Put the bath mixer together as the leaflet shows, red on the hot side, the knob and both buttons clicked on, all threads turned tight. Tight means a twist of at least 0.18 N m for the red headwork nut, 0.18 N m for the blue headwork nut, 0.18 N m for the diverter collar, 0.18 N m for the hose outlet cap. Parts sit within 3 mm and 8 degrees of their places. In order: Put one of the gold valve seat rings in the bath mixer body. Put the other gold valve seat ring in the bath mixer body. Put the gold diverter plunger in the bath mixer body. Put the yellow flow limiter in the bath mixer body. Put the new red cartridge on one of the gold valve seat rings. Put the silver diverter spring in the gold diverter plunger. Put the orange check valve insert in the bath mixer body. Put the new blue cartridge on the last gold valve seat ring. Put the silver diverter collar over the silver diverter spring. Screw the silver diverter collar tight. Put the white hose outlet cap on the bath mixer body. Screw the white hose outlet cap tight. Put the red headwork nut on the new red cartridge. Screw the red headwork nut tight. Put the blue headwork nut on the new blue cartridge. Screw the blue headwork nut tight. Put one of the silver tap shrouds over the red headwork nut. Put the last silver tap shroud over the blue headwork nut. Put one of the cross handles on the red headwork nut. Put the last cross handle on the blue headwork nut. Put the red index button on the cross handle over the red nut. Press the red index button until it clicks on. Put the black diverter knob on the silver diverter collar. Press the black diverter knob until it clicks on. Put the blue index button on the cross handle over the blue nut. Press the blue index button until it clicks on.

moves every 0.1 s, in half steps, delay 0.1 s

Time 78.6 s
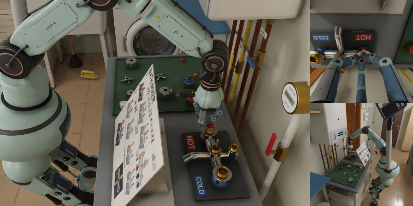C542 R542669420501600501545499589010t500487646i513507646m489506647e467565435

R530478428
R524482446
R513490470
hold
R500498500
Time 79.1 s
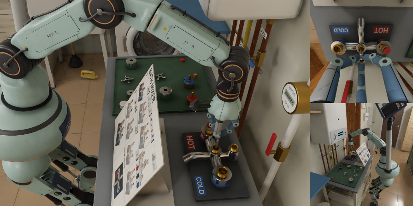C542 R549663403500600500544499590010t500487646i513507646m489506647e470572427

hold
hold
hold
R500516500
R500528500
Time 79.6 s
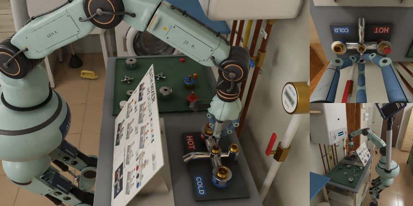C542 R549663403501600500545500590010t500487646i513507646m489506647e470572427

R500528500
R500520500
R500512500
hold
Rt500507497i490495494
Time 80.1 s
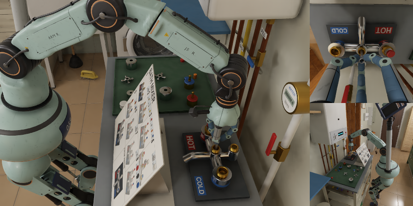C542 R549669403501600500545500590010t500487646i513507646m489506647e472574426

hold
R500504500
R500520500
R500536500
R500540500
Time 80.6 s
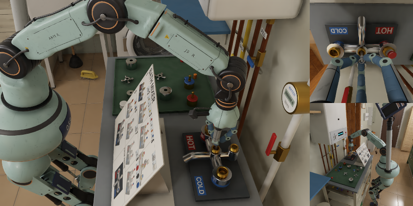C542 R549672403501600500545500590010t500487646i512507646m489506647e472575426

R500536500
R500522500
hold
Ri491495496
hold
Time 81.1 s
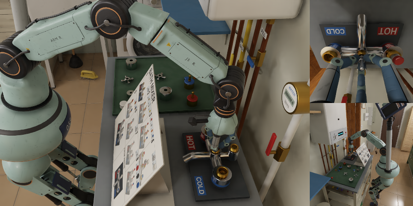C542 R549678403501600500545500590010t500487646i512507646m489506647e474578426

Rt500505498i493496497m508495496
Rt500502500i497499499m503498499
Rt500499500i501500500m499501500
Rt500497500i502502500m497502500
Rt500495499i504503499m496503499
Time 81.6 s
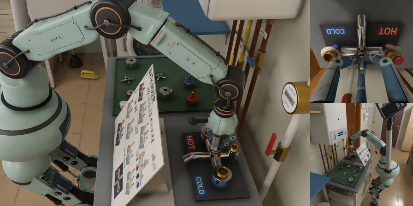C542 R549678403501600500545500590013t500486647i514507647m488506647e474578426

Rt500490499i508505499m490506499
Rt500493500i506503500m492505500
hold
R500496500
R499472502
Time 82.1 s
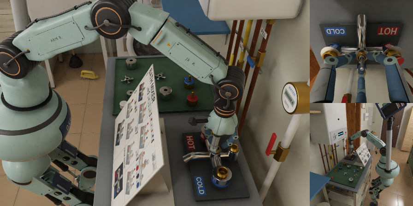C542 R549678403501600500545500589031t500477646i520511646m479512646e474578426

R499446504
R492442519
R481456538499498502500
R471486565499494502500
R461512585500490500500
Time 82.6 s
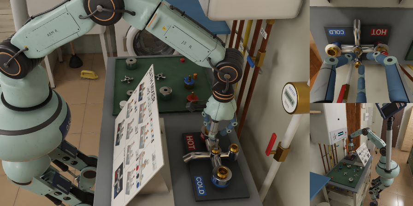C542 R546667408501600500544500590031t500477647i520511646m479512647e470571429

R457526594502490501500
R461526597502488501500
R464528599500488500500
R467526598500488500500
R467522601502486501500
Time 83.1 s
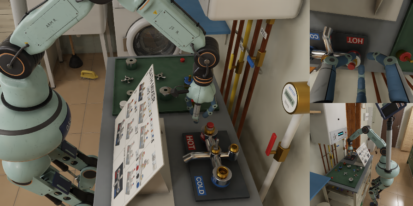C542 R535675437501600500533500594031t500477647i521511646m479512647e465561443

R470514601502486501500
R472512602500486500500
R475510601500486500500
R478508606502484501500
R481508606502484501500
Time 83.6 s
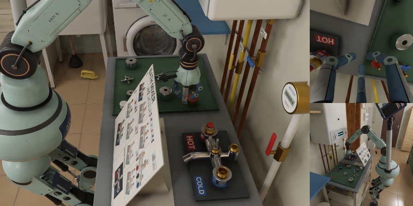C542 R528678465500600500519500598031t500477647i521511646m479512647e463559456

R486510606500486500500
R488510606500486500500
R494508605502486501500
R498508605502488501500
R506510608500488500500
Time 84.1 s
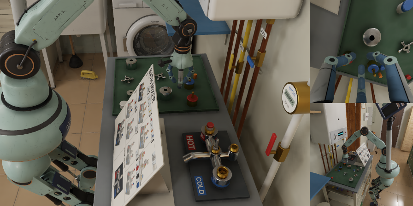C542 R525680491500600500508500600031t500477647i521511646m479512647e463561467

R514510607500488500500
R529510600503488499500
R544514595503490499500
R562522576501494498500
R574528555501496498500
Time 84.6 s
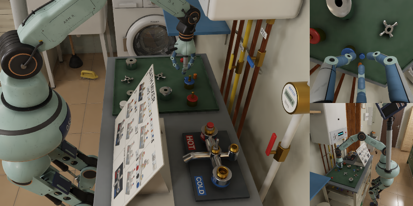C542 R533683519500600500497500600031t500477647i521511646m479512647e467574481

R571530531
R556528509
R530516499
hold
hold
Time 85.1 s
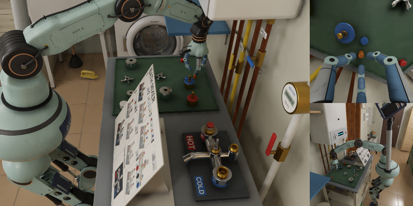C542 R546689524500600500496500600031t500477647i521511646m479512647e474596486

R501500498
hold
R500502500t500505500i497499501m504497500
R500516500
R502530501499500502500t500505500i496498500m504497500
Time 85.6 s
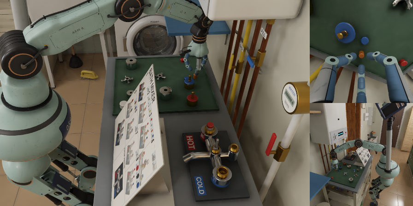C542 R546689524501600500496500600028t500479647i520511647m481511647e474596486

R503532499t500505500i495497500m505498500
R500526500t500505500i495497500m505498500
R500514500t500505500i495497500m505498500
R500506500t500505500i495497500m505497500
R500502500t500501500i497498500m502498500
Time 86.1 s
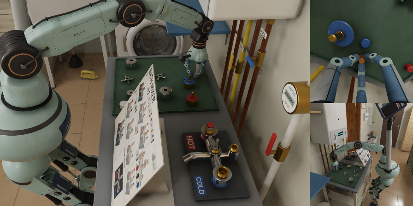C542 R547696524500600500496500600014t500486647i513508647m487508647e476601487

Rt500503498i495497497m504497497
Rt500506496i491495494m509495494
hold
R500498500t500506497i492496496m508496496
R496480499
R489460498
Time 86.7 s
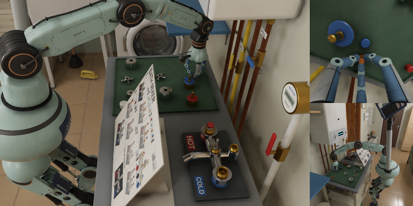C542 R547696524500600500496500600011t500487646i512507646m488507646e476601487

R463450490
R438452474
R429462452
R430474428
R447484411
